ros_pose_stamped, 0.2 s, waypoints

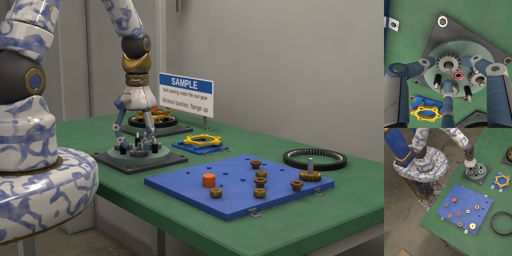R 422 114 882, 1 0 -100, 7 100 0, 51, tips 0 -33 147, 30 17 147, -29 16 147. Base. Camera -350 -1003 1223, 63 74 -22, 76 -65 0
pose: {position: {x: 0.4217, y: 0.1143, z: 0.8819}, orientation: {x: 0.036, y: 0.999, z: 0.002, w: 0.006}}
gripper: {position: 0.0508}
thumb: {thumb_x: 0.0000, thumb_y: -0.0327, thumb_z: 0.1468}
index: {index_x: 0.0298, index_y: 0.0171, index_z: 0.1470}
middle: {middle_x: -0.0288, middle_y: 0.0165, middle_z: 0.1471}
base: {forward: 0.0000, left: 0.0000, turn_left: 0.000}

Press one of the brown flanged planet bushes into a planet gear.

pose: {position: {x: 0.4364, y: 0.0929, z: 0.9167}, orientation: {x: 0.036, y: 0.999, z: 0.001, w: 0.005}}
gripper: {position: 0.0417}
thumb: {thumb_x: 0.0000, thumb_y: -0.0277, thumb_z: 0.1468}
index: {index_x: 0.0242, index_y: 0.0139, index_z: 0.1464}
middle: {middle_x: -0.0238, middle_y: 0.0135, middle_z: 0.1471}
base: {forward: 0.0000, left: 0.0002, turn_left: 0.000}
